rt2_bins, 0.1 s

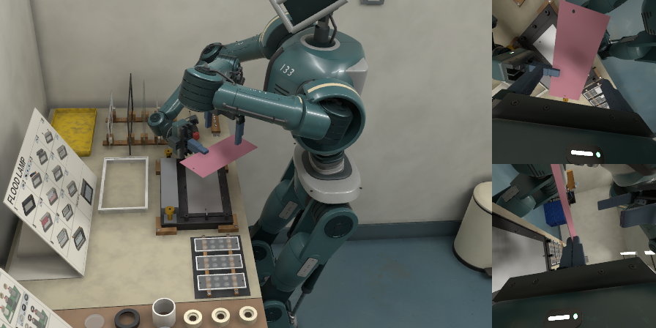R 315 -69 154, -63 77 0, -1 0 100, 0. L 261 -56 236, 0 0 -100, -65 76 0, 110. Base. Camera 428 1299 1124, -14 -79 -59, -99 13 7

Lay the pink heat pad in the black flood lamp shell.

0 128 128 128 128 128 128 254 127 125 120 128 128 128 0 128 128 128
